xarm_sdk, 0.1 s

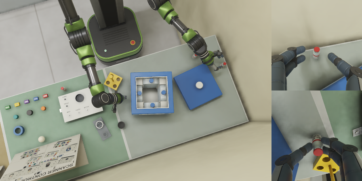R 679 -124 39, -20 7 -98, -32 -95 0, 16, tips 0 -17 145, 12 18 147, -12 15 147. L 664 556 91, 27 80 -54, 95 -32 0, 50, tips 0 34 145, 12 -33 147, -12 -33 147. Base. Camera 858 -70 1350, -14 5 -99, 30 96 1
right.set_servo_cartesian([678.5, -123.5, 39.2, -179.8, 12.0, -18.6])
right.set_gripper_position(106)
right.move_thumb(0.0, -16.7, 145.0)
right.move_index(11.5, 17.5, 146.5)
right.move_middle(-11.5, 14.6, 146.6)
left.set_servo_cartesian([664.1, 556.3, 91.0, 179.7, -57.4, 71.6])
left.set_gripper_position(337)
left.move_thumb(0.0, 33.9, 145.5)
left.move_index(11.5, -33.5, 146.6)
left.move_middle(-11.5, -33.0, 146.5)
base.move(0.0, 0.0, 0.0)

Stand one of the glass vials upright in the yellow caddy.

right.set_servo_cartesian([678.7, -123.1, 39.7, -179.8, 12.0, -18.6])
right.set_gripper_position(6)
right.move_thumb(0.0, -12.0, 143.6)
right.move_index(11.5, 12.5, 145.3)
right.move_middle(-11.5, 10.7, 145.1)
left.set_servo_cartesian([664.1, 556.3, 90.9, 179.6, -57.4, 71.6])
left.set_gripper_position(340)
left.move_thumb(0.0, 33.6, 145.8)
left.move_index(11.5, -34.0, 146.7)
left.move_middle(-11.5, -33.1, 146.5)
